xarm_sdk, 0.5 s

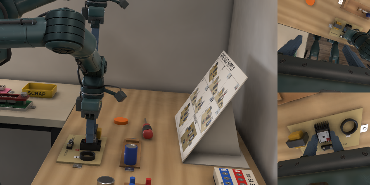R 407 -56 864, 1 0 -100, -9 -100 0, 35. L 403 105 1105, 0 0 -100, 0 -100 0, 110. Base. Camera 425 -1329 1346, 8 96 -26, 99 -7 7
right.set_servo_cartesian([407.0, -56.1, 864.2, -179.9, -0.3, -5.4])
right.set_gripper_position(272)
left.set_servo_cartesian([403.2, 104.9, 1104.7, -180.0, 0.0, 0.1])
left.set_gripper_position(850)
base.move(0.0, 0.0, 0.0)

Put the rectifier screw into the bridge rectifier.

right.set_servo_cartesian([463.5, -64.2, 892.5, -180.4, 0.1, -5.4])
right.set_gripper_position(197)
base.move(-0.1, 0.0, 0.0)
